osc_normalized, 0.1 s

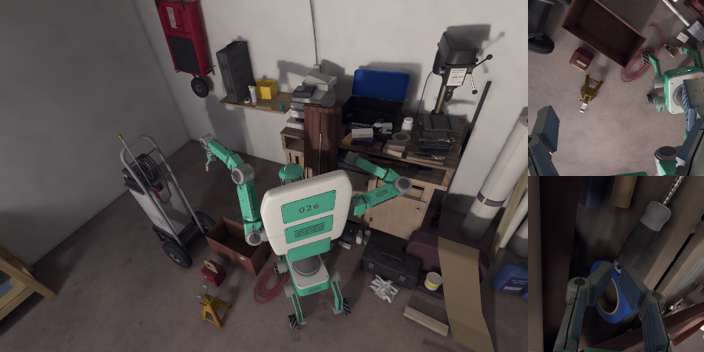R 419 -551 66, 62 -49 -61, -48 38 -79, 9. L 480 403 269, 0 0 -100, 0 -100 0, 116. Base. Camera -937 236 1332, 75 -6 -66, -23 -96 -16

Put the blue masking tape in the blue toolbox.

[0.031, 0.054, -0.002, 0.055, 0.068, 0.030, 0.52, 0.000, 0.000, 0.000, 0.000, 0.000, 0.000, -1.00, 0.000, 0.000, 0.000]
